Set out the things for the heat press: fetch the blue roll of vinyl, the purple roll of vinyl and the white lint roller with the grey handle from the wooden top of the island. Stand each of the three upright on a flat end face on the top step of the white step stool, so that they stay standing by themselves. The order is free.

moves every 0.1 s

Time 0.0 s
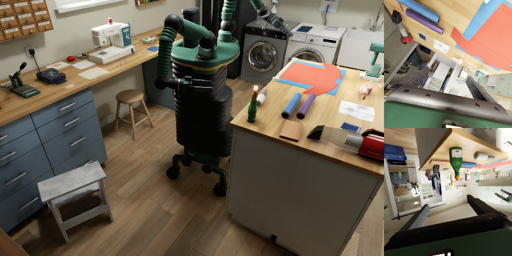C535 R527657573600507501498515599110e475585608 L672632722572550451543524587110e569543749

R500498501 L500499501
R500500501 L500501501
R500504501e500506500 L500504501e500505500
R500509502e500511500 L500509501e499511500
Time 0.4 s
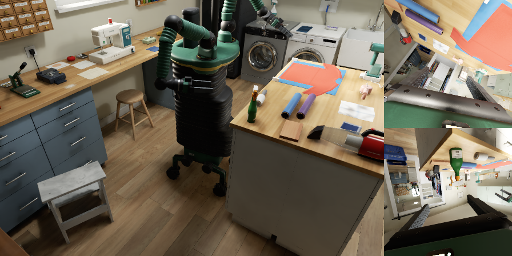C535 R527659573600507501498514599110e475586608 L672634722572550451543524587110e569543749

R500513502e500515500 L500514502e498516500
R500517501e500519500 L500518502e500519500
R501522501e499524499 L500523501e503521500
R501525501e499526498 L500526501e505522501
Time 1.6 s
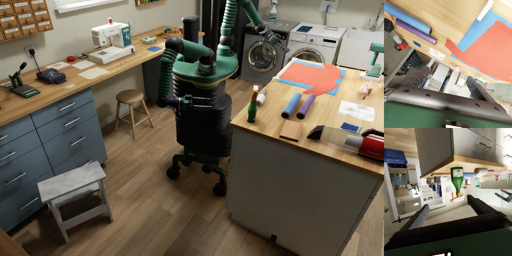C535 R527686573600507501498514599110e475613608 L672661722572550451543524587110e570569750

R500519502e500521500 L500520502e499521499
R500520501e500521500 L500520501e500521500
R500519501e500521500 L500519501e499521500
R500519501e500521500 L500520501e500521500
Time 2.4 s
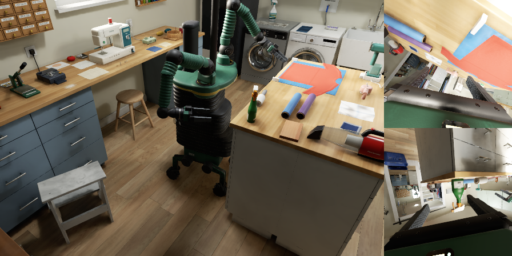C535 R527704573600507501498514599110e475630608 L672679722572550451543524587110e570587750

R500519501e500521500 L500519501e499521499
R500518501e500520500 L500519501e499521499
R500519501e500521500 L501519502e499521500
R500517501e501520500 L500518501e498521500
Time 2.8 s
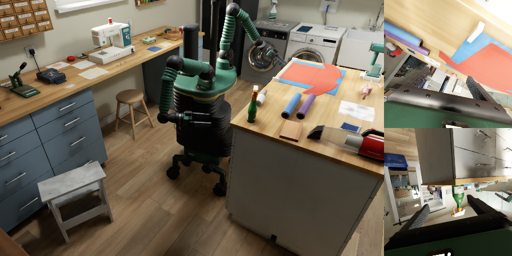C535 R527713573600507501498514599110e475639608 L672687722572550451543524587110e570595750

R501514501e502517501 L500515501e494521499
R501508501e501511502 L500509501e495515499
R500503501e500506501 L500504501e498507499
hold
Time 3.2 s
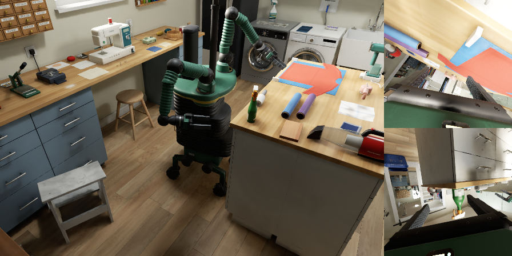C535 R527716573600507501498514599110e475644609 L672691722572550451543523587110e568602749

hold
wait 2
L501499500
L502498498498499501500
L505496493496498503500
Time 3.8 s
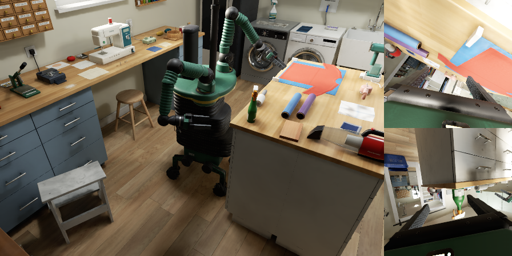C535 R527716573600507501498514599110e475644608 L672691721572550451542525587110e569601749

L507494487494496504500
L510492481491495505500
L511490475488494507500
L512488469486493509500
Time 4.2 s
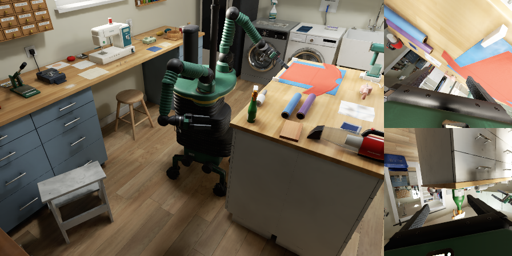C535 R527716573600507501498514599110e475644608 L676688713571549450534538586110e570602749

L512486464484491511500
L510485459481488513500
L508485457477486516500
L505485456475484519500
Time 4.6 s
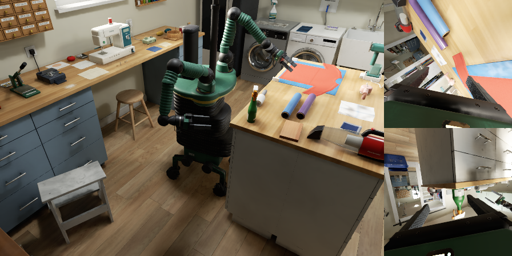C535 R527716573600507501498514599110e475644608 L681682696571548448511565575110e573602747

L504487459473481522500
L502492465470477525500
L500497473468473528500
L498503482468469532500
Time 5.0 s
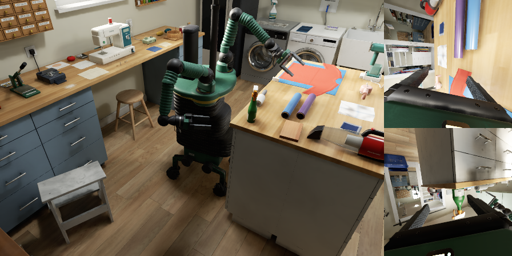C535 R527716573600507501498514599110e475644608 L682679681570551450464586537110e576602745

L496509491467465536500
L493515499467461538500
L489520505467458540500
L483522507468456542500e512502506
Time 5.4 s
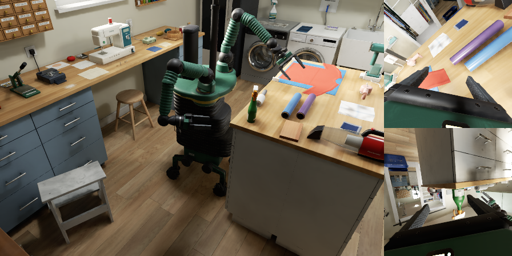C535 R527716573600507501498514599110e475644608 L679685679564566460423554466110e580603746

L476523505469454543500e513503508
L471520504472454543500e511503508
L465516499474455543500e510503508
L460510494477456543500e510502508
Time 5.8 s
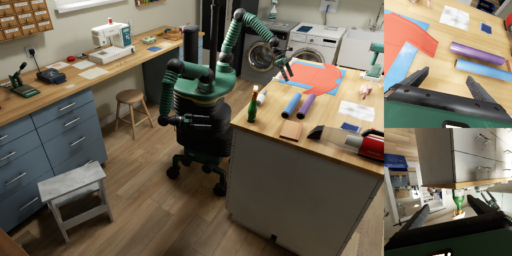C535 R527716573600507501498514599110e475644609 L667694679542583464455485412110e584604749

L457504490480458543500e510502509
L456497487483461542500e509503509
L456491486485464540500e508503509
L457486486488468539500e507503509
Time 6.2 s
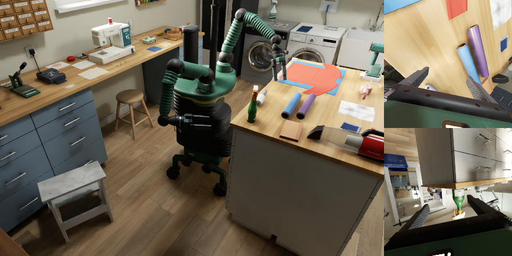C535 R527716573600507501498514599110e475644608 L649694673513589456528455415110e587605752

L460481486490472537500e507503509
L463478487492476535500e507503509
L467476488495480531500e506502508
L470477490496484528500e506502507
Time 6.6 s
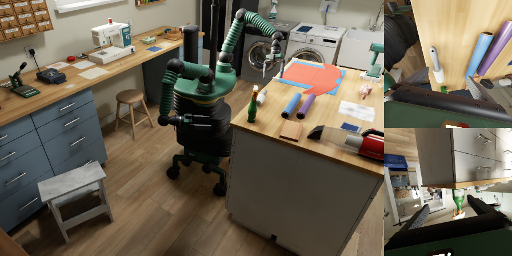C535 R527716573600507501498514599110e475644608 L633685667487583446575472440110e588606755

L475478492497487524500e505502507
L480480495498489520500e504502506
L485483497499492516500
L490488498499495511500
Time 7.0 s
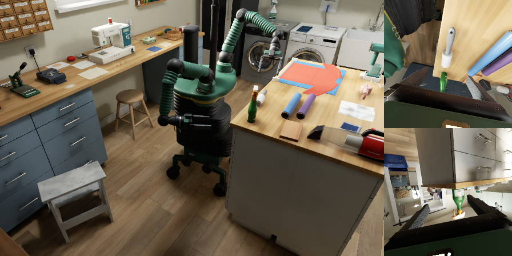C535 R527716573600507501498514599110e475644608 L625677664473575440589496454110e589606758

L494493499499498506500
L497496500
hold
L500499502
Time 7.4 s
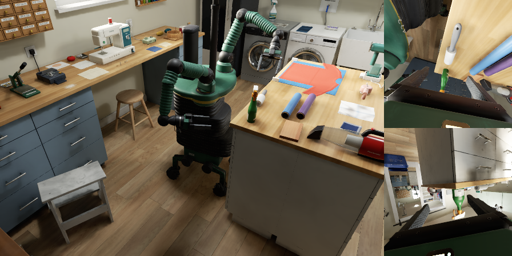C535 R527716573600507501498514599110e475644608 L623676663470573439590500456110e589606758

hold
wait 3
L500498503
hold
hold
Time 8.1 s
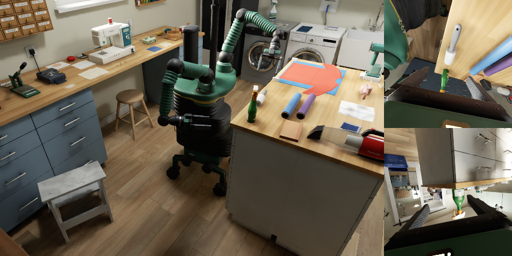C535 R527716573600507501498514599110e475644608 L623676663470573439590500456110e589606758

hold
R518492495500497502466 L498515496500500500466
R536485490501493505500 L495532491
R548481486501491507500 L493543487
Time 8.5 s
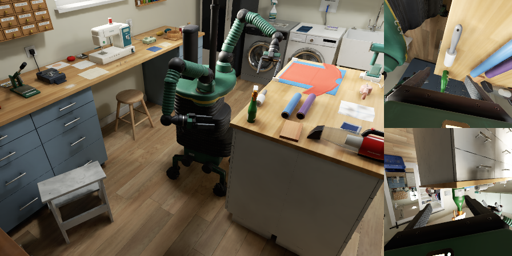C535 R534714571599510506493514599089e480641607 L622682661470573439590500456093e593607758

R550480486500491507500 L494545485
R551478486500491507500 L492541486
R551478487500491507500 L492534487
R551479488500490507500 L494520493
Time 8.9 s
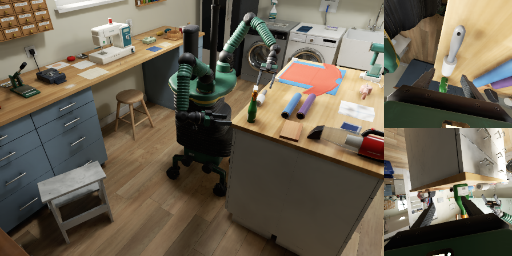C535 R555706565596520520478512597076e494633604 L619700655469573439590500456076e604613756

R551480489499490507500 Le506504501
R551479491499490508500
R551479493499491508500 L500498502
R552479496498491507500
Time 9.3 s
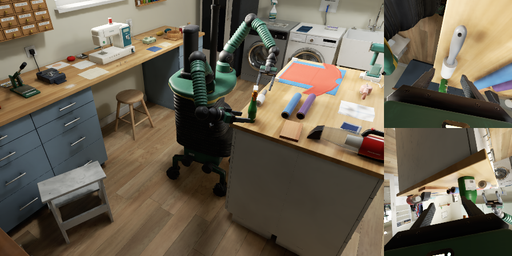C535 R577698561589531534462509592076e509630601 L619702654470573439590500456076e605614756

R553480497498490507500
R553481499498490508500
R553482502497490508500
R552482508496490508500
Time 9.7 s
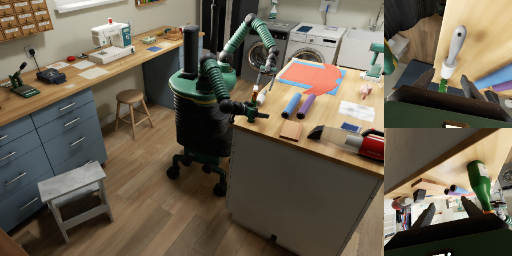C535 R600690560578542546447506585076e523632598 L619702654470574439590500456076e605614756

R552483513496489507500
R551485519496489507500
R548488525496490507500
R544491533496490507500
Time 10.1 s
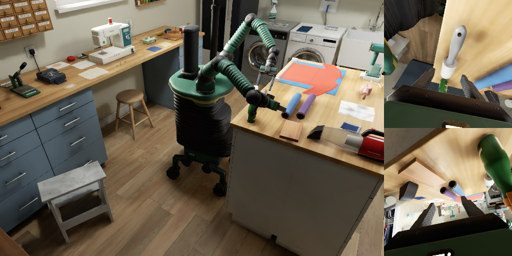C535 R621685568565553555434504575076e539635598 L619702654470574439590500456076e605614756

R539493541496490507500
R534496546495491506500
R531499549495492505500
R530502550495492504500
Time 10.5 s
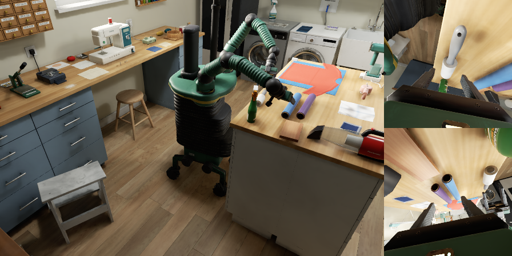C535 R636684586552562559424502565076e550632605 L619702654470573439590500456076e605614756

R530505549495492505500
R530509549496492505500
R529513546496493504500
R525519540497495502500
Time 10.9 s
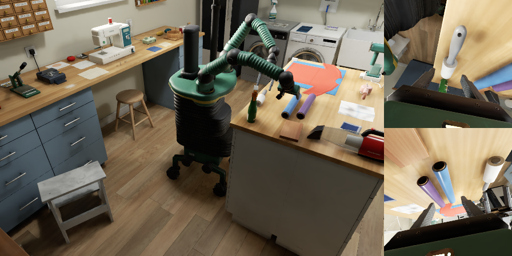C535 R649688606540569560417500555076e560630613 L619702654470573439590500456076e605614756

R519522531498497501500
R509515518
R502504507
hold
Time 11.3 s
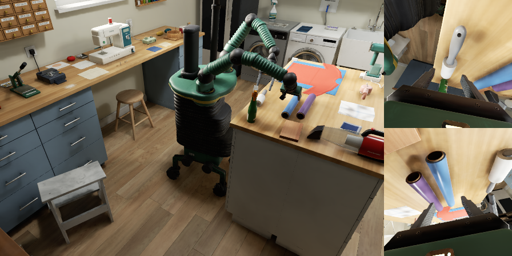C535 R654695615538570560415500553076e563631615 L619702654470573439590500456076e605614756

hold
hold
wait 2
R499497501
hold
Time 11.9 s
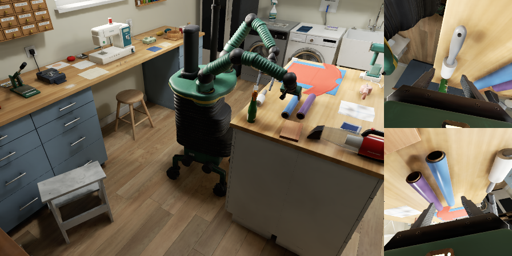C535 R654695615538570560415500553076e563631615 L619702654470573439590500456076e605614756

hold
hold
R503510508 L496508495
R508523516499499500500 L492517489499500500500
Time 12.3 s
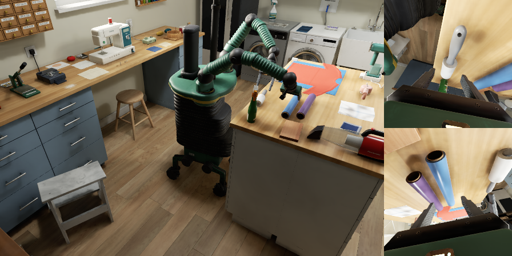C535 R654696616538570560415500553076e564631615 L618703653470573439590500456076e606614755

R512533522 L491523486
R514535524500500501500 L492523486
R513533524 L491522486
R512531522 L491520487
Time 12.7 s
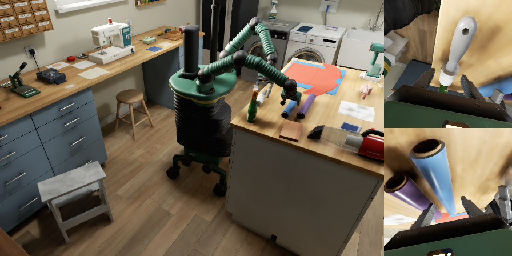C535 R660711625537571561415499552076e569635616 L615713647470573439590500456076e613619750

R509524517 L492517489
R507517513 L495513492
R503508507 L497506496
R500502504
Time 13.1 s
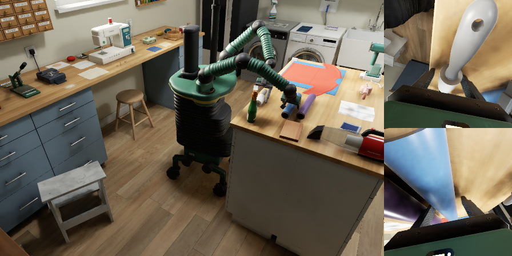C535 R663719630537571560415499553076e572638617 L613719643470573439590500456076e617623746

hold
R499498501499500500460 L499498501500500500460
R499498500499500500460 L499499501500500500460
R499498500500500500460 L499499501500500500460
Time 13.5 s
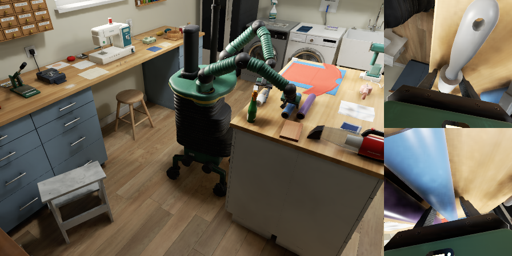C535 R663719630537571560415500553059e572638617 L613719643470573439590500456054e617623746

R499499501500500500460 L499498501500500500460
R499499501500500500490 L499498501500500500490
R499499501500500500490 L499498501500500500490
R499499501500500500490 L500498501500500500490
hold
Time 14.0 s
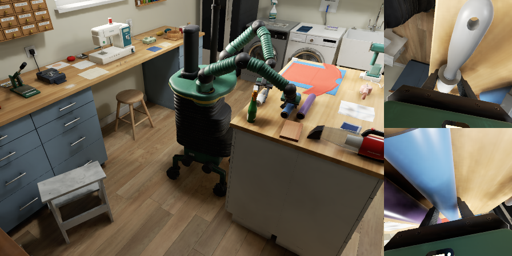C535 R663719630537571560415500553049e572638617 L613719643470573439590500456051e617622746

hold
L499499500
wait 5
L499498501
hold
hold
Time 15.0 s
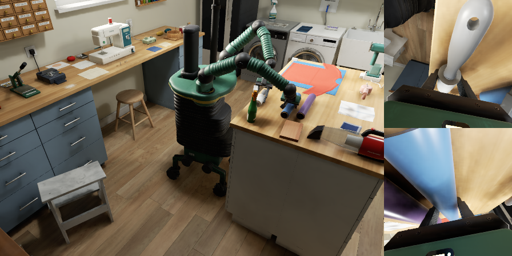C535 R663719630537571560415500553049e572638617 L612719643470573439590500456051e617622746

R500488501 L499483500
R500477501501500499500 L499468501
R499466500 L502454502499501498500
R497462498499500498500 L506447503498501496500
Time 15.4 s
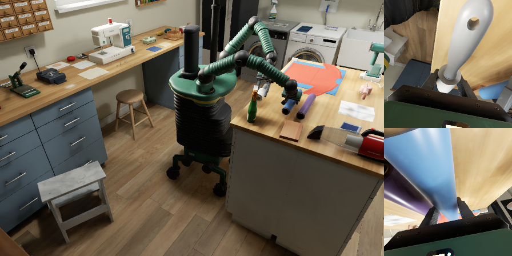C535 R663710630538570560415500553049e570635618 L613705643471573438590498455051e610616748

R496460495498500497500 L518447505496501492500
R493460491497501495500 L529450507493501488500e478487516
R489462485494502493500 L537453509493502484500e481491516
R486464481492502491500 L540455510494502482500
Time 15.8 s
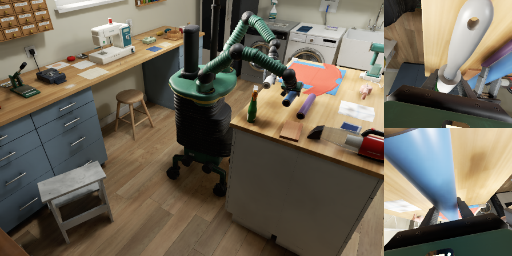C535 R660694625545571555417511554049e563626621 L626685646484573433586478455051e598609753

R484466478490502490500 L540456510495501481500
R483468476490502490500 L540456510496501481500
R483469476489502490500 L540457511497501480500
R483470476488502491500 L541458511498501480500
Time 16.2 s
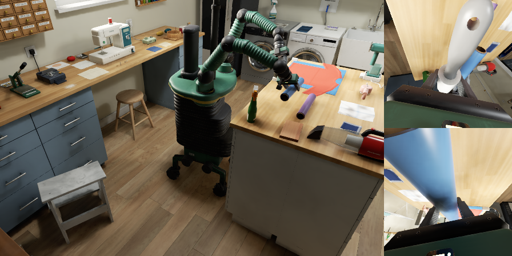C535 R654681614557571542421531553049e551616626 L643668651503572430575452455051e589606755

R483471476487502492500 L541459511500501480500
R483472476487503493500 L541459511502501480500
R483473477487502494500 L540459512503500480500
R483474478488502495500 L539460512504500481500
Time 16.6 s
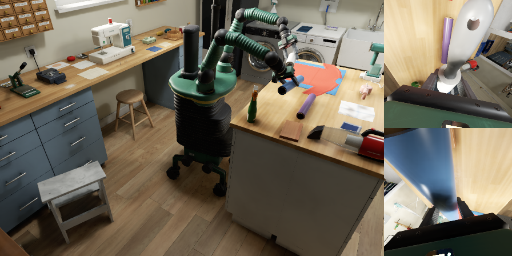C535 R647670604565571527427549548049e542609633 L661651655522571433558435451051e586605754

R484476479488502496500 L536464511505500483500
R486480482489502497500 L531469509505500485500
R492488489 L519481506503500491500
L506492503
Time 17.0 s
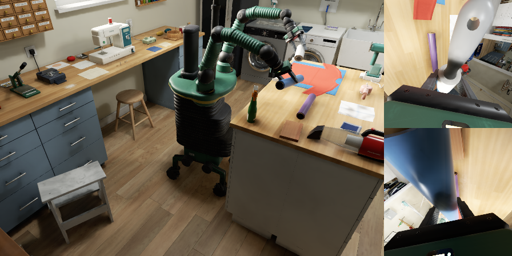C535 R643664598568571517430557544049e537606637 L671641658534570437547430447051e589606752

R499498500
hold
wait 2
R499498502
R499498502 L498499501
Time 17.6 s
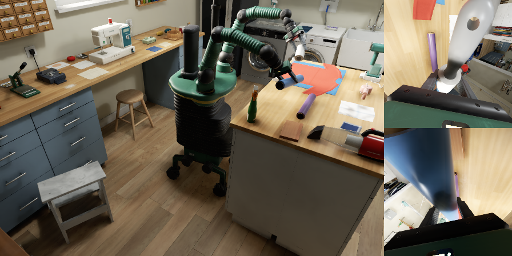C535 R643664598568571517430557544049e537607637 L671641658534570437547429447051e589606752

hold
hold
hold
B500499498
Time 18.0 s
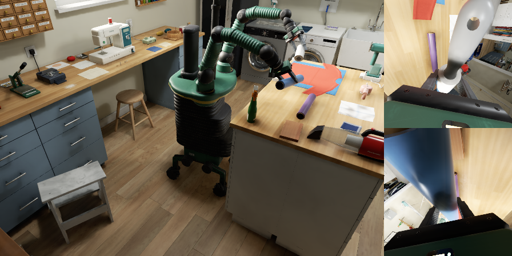C535 R643664598568571517430557544049e537606638 L671641658534570437547429447051e589606752

B498494492
L498498501 B496488484
L496497499500500499500 B494481476
L494497496 B492475467
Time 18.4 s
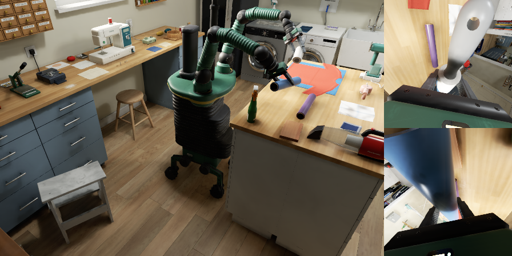C535 R632664588569571513433557547049e530606634 L664641647530569435544429445051e587606745

B490469459
B488464452
B486460445
B484456439
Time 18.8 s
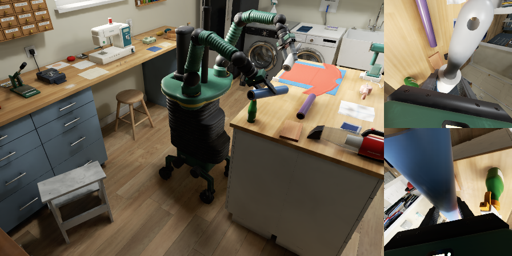C535 R599664561570571503441557557049e508607623 L640641614520570431534429438051e580606725

B482452433
B481448428
B480445424
B479443422
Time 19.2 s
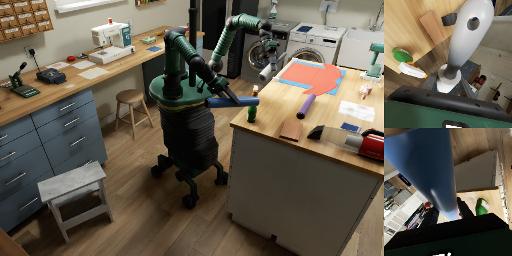C535 R546664532569571487455557569049e472606614 L598641575504570428520429432051e564606698

B478441420
B478440418
B478440417
B477441418
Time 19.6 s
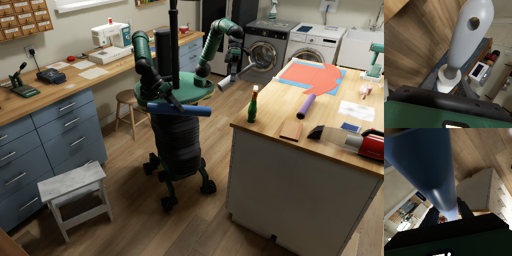C535 R480664515564571470474557578049e429606612 L541641544487570430503429429051e539606672

B478442420
B479444422
R502497503499500501500 B480446426
B481449430
